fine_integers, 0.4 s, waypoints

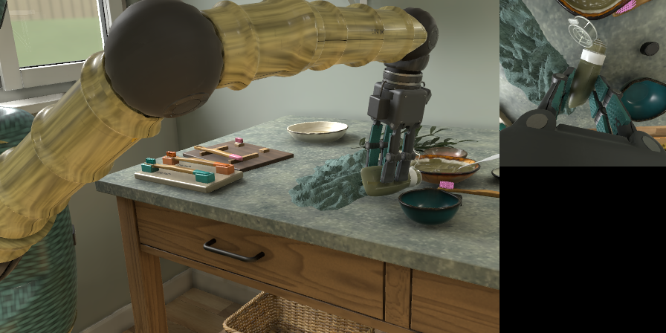R 748 -362 61, -9 12 -99, 0 -99 -12, 37. Camera 227 -1086 327, 32 90 -28, 93 -35 -6
74791,-36180,6104,-30157,-100,1305,3692

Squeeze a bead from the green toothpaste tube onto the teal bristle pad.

75477,-36780,5608,-27832,-307,1650,3470
